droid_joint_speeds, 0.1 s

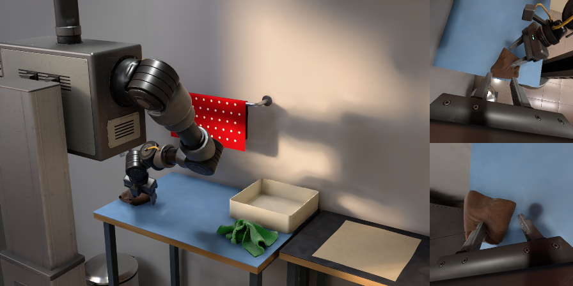R joints 45 -1 -94 80 -29 -60 119, 441 129 824, 46 30 -84, 22 -95 -22, 70. L joints 71 51 -90 101 -56 6 47, 484 243 969, 0 -50 -87, -100 0 0, 40. Torso joints 877. Base. Camera -900 -1088 1640, 79 53 -32, 55 -83 -1

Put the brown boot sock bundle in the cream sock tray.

[-0.01, -0.13, -0.02, -0.10, 0.06, -0.03, -0.03, 0.73, 0.00, 0.00, 0.00, 0.00, 0.00, 0.00, 0.00, 0.64, 0.000, 0.000, 0.000, 0.00]
